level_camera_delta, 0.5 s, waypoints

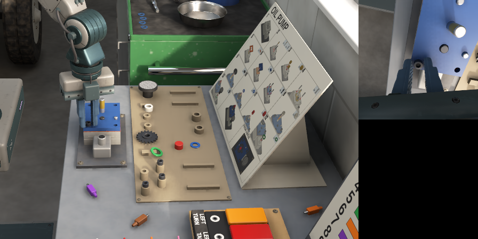R -169 701 1090, 0 100 0, 92 0 38, 17. Base. Camera 766, 3 53 85, 100 -5 0

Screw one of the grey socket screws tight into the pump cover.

R500500500500475500483 B500500500
